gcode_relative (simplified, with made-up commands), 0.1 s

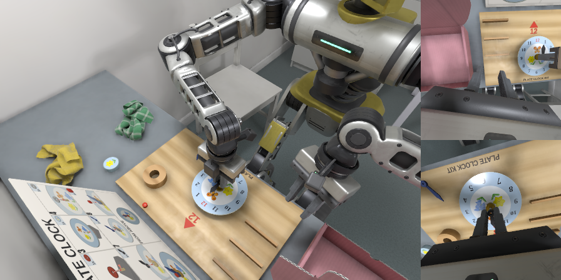R 426 -50 787, 0 0 -100, -7 100 0, 14. L 390 144 880, 30 -7 -95, -23 -97 0, 35. Base. Camera 693 193 1387, -44 -46 -77, -72 70 -1

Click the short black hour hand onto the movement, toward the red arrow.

T1 G91 G1 X0.5 Y0.3 Z-3.7 A0.0 B0.0 C0.0 S0.0
